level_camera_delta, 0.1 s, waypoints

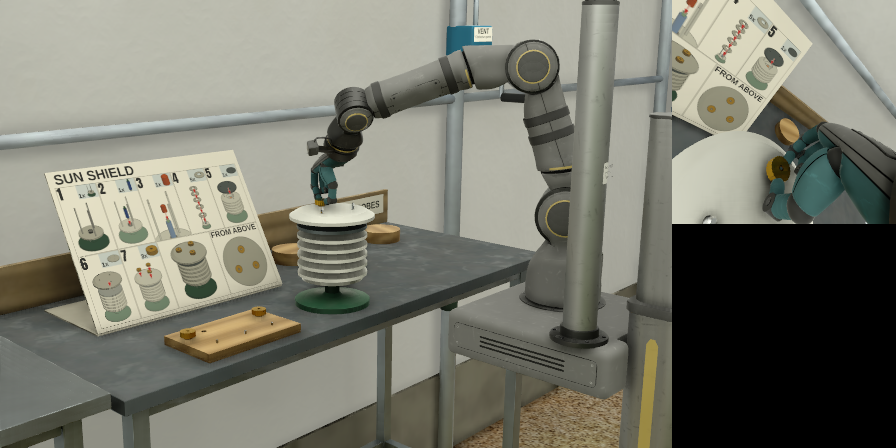R -24 331 1627, 0 100 -1, -41 1 91, 10, tips 13 23 91, 15 54 91, 6 36 56. Base. Camera 1355, 0 22 98, 100 0 0

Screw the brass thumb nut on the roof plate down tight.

R498499499501567500490t501502498i501496498m500500499 B501499500
